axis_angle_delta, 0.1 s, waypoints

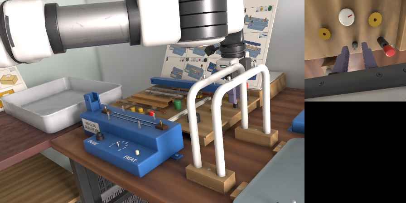R 845 -159 33, 1 0 -100, 100 -6 1, 28. Base. Camera 113 -473 328, 71 62 -33, 60 -78 -15

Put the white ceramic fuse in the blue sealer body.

position: 0.0 0.0 0.0; rotation: -0.49 0.87 0.02 0.5; gripper: 0.2
base: 0.0 0.0 0.0
